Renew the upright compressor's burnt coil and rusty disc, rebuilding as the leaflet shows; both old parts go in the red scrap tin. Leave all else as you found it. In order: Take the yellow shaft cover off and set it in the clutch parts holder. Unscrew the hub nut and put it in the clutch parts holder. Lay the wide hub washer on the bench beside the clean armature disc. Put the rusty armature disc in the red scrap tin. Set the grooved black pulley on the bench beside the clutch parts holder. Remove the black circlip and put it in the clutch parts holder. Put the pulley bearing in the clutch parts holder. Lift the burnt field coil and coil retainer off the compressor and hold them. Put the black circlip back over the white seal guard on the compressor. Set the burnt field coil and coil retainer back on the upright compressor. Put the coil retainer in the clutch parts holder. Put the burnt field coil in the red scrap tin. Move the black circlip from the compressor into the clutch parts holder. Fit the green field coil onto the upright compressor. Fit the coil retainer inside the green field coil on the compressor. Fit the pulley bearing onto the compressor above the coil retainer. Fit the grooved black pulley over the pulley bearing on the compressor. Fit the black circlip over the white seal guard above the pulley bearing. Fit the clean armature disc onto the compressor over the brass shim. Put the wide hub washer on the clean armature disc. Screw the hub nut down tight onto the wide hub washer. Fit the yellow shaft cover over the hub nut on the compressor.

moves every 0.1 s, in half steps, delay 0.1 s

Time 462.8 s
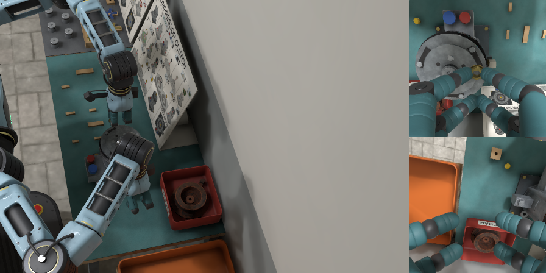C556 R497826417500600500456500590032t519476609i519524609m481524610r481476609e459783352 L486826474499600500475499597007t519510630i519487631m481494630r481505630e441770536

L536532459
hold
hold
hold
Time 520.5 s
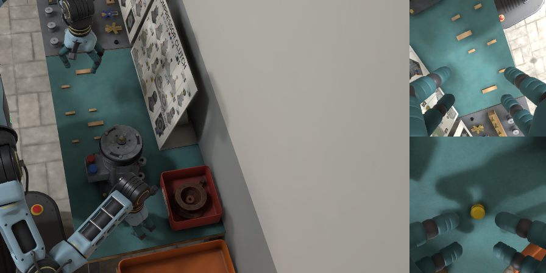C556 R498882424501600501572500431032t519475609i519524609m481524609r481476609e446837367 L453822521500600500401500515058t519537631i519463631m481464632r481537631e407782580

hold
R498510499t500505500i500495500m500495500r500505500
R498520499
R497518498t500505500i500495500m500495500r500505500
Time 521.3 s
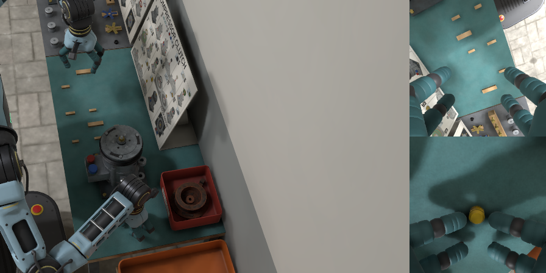C556 R497885423500600500572500431018t519483609i519517609m481517609r481483609e446837367 L452822521500600500401500515058t519537631i519463631m481464632r481537631e407782580

Rt500505500i500495500m500495500r500505500
Rt500505500i500495500m500495500r500505500
Rt500500499i500500499m500495500r500505500
R498500499t500499499m500495500r500505500
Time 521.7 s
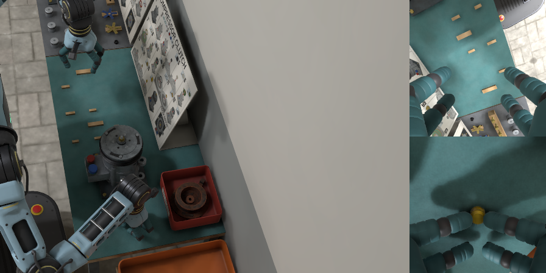C556 R497885424500600500572500431008t519488610i519513610m481511609r481488609e446838368 L452822521500600500401500515058t519537631i519463631m481464632r481537631e407782580

Rm500495500r500505500
Rt500501500i500499500m500499500r500501500
Rt500503499i500496498m500498498r500502498
Rt500504498i500495498m500498497r500503497
Ri500495497m500497497
hold
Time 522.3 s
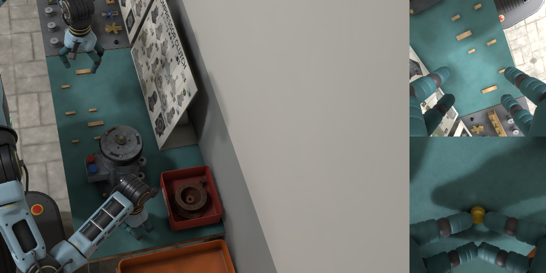C556 R497885424500600500572500431006t519489608i519511608m481506608r481494608e446838368 L452822521500600500401500515058t519537631i519463631m481464632r481537631e407782580

R498498499t500502499i500496498
R498494499e509492497
R498486499e513486492
R500476500r500503498e519478487
R497468500e518480491
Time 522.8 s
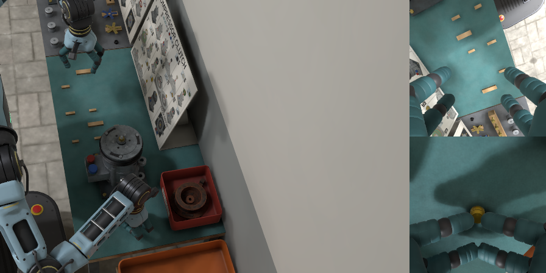C556 R498884423500600500572500431005t519489608i519511608m481506608r481494608e446836367 L452822521500600500401500515058t519537631i519463631m481464632r481537631e407783580

R497476500t500503498i500495497m500496497r500504497e513486495
R497486500t500504498m500495497r500505497
Ri500494496r500505496
Rt500505497i500493496m500494496r500506496
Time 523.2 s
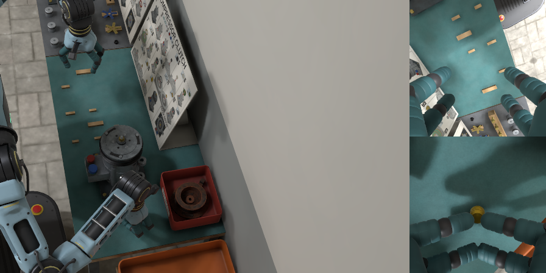C556 R497880423500600500572500431005t519489608i519511608m481506607r481494608e449834365 L452822521500600500401500515058t519537631i519463631m481464632r481537631e407783580

hold
R497492500500502500500
R495462507500510500500e521480495
R491424516500522500500e541458490
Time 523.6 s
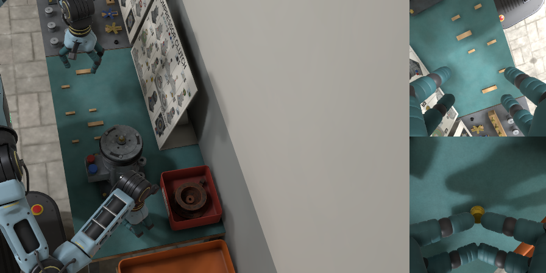C556 R497880424500600500572500430005t519490608i519511609m481506607r481494608e449833365 L452822521500600500401500515058t519537631i519463631m481464632r481537631e407783580

R487396530500540500500e556448493
R481384541500556500500e563450507
R478380548499568502500e567456522
R478382553499574502500e571458535
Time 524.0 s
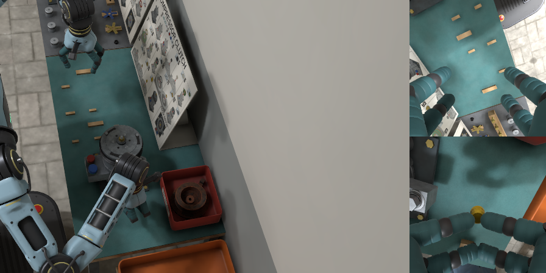C556 R495860430501600500547500412004t519490608i519511609m481506607r481494608e460824365 L452822521500600500401500515058t519537631i519463631m481464632r481537631e407782580

R477392557500578503500e571460542
R479406561502582501500e569462551
R480426564500586500500e563464553
R481442565500590500500e558462557
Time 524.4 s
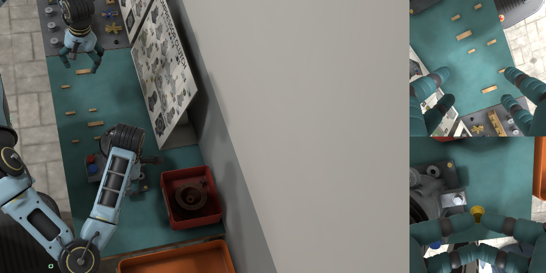C556 R492844439500600500507500400004t519490608i519510609m481506607r481494608e469819371 L452822521500600500401500515058t519537631i519463631m481464632r481537631e407783580

R483454566500590500500e550464557
R483462566502590501500e544468555
R486466566502590501500t500504498i500492495e541460553
R487468564502590501500e539448549
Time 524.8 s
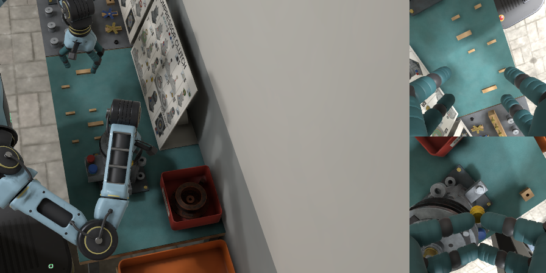C556 R488836452500600500448500415004t519490608i519510609m481506607r481494608e480811383 L452822521500600500401500515058t519537631i519463631m481464632r481537631e407782580

R489472561500590500500e535440544
R489476561501590498500e530436541
R492482558501590498500e525434537
R493486556503590500500e520434538
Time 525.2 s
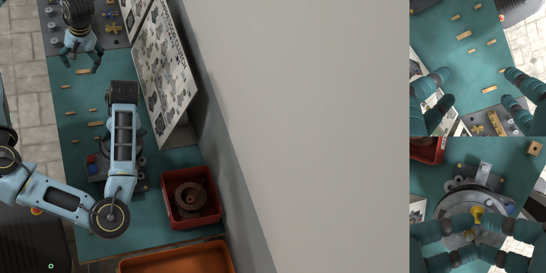C556 R487832462500600499414500449004t519490609i519510609m481506607r481494608e484803389 L452822521500600500401500515058t519537631i519463631m481464632r481537631e407782580

R494500554503590500500e515438537
R495512550503584500500e511450537
R496514534502560501500e507472522
hold
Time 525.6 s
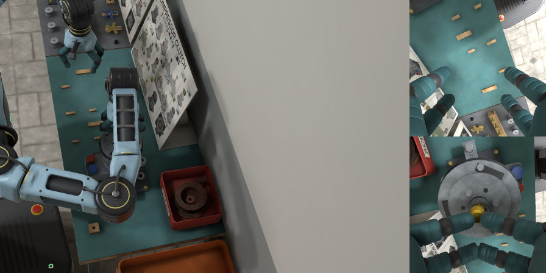C556 R486832471500600499400500499004t519490609i519510609m481506607r481494608e487792396 L452822521500600500401500515058t519537631i519463631m481464632r481537631e407782580

hold
R498498499
hold
hold
